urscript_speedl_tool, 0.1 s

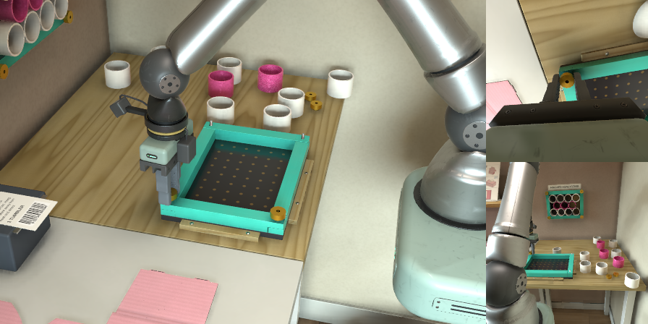R -108 694 947, 0 100 0, 34 0 94, 25. Camera 747, 1 55 83, 100 -3 0

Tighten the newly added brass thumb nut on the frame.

speedl(in_tool([-0.005, -0.001, 0.001, -0.01, 0.00, 0.71]), a=5)
rq_move(211)
